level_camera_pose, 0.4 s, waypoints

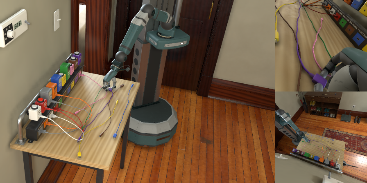R -48 1220 1827, 14 97 -18, -80 0 -60, 5, tips 18 32 106, 18 60 108, 6 44 68. Base. Camera 1216, 6 55 83, 99 -11 0
R488805707514597482420500440005t500500500i500500500m500500500 B500500500

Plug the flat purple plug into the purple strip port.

R487805707493600504451500413003t500501499i500498499m500500504
